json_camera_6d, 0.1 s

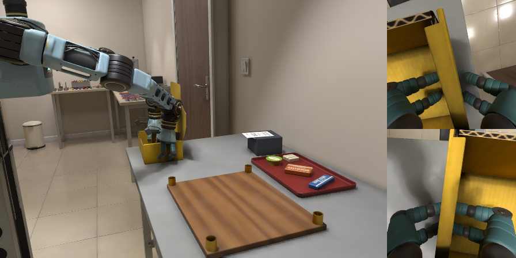R -124 128 1165, -18 98 10, -39 -16 90, 3, tips 19 -11 107, 19 8 105, -19 4 104, -19 -17 108. L -180 80 1372, -3 97 23, -3 -23 97, 33, tips 19 25 109, 19 -24 108, -19 -24 109, -19 25 109. Base. Camera 401, -4 -97 -24
{"right": {"position": [-0.124, 0.128, 1.165], "rotation": [-0.902, -0.120, -0.414, -0.394, -0.160, 0.905], "gripper": 0.003, "thumb": [0.019, -0.011, 0.107], "index": [0.019, 0.008, 0.105], "middle": [-0.019, 0.004, 0.104], "ring": [-0.019, -0.017, 0.108]}, "left": {"position": [-0.180, 0.080, 1.372], "rotation": [-0.999, -0.022, -0.038, -0.032, -0.233, 0.972], "gripper": 0.033, "thumb": [0.019, 0.025, 0.109], "index": [0.019, -0.024, 0.108], "middle": [-0.019, -0.024, 0.109], "ring": [-0.019, 0.025, 0.109]}, "base": [0.000, 0.000, 0.000]}

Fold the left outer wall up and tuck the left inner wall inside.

{"right": {"position": [-0.124, 0.136, 1.166], "rotation": [-0.904, -0.121, -0.410, -0.389, -0.163, 0.907], "gripper": 0.000, "thumb": [0.019, -0.003, 0.104], "index": [0.019, 0.000, 0.101], "middle": [-0.019, 0.000, 0.102], "ring": [-0.019, -0.015, 0.107]}, "left": {"position": [-0.181, 0.094, 1.379], "rotation": [-0.999, -0.031, -0.015, -0.007, -0.244, 0.970], "gripper": 0.033, "thumb": [0.019, 0.025, 0.109], "index": [0.019, -0.024, 0.109], "middle": [-0.019, -0.025, 0.109], "ring": [-0.019, 0.025, 0.109]}, "base": [0.000, 0.000, 0.000]}
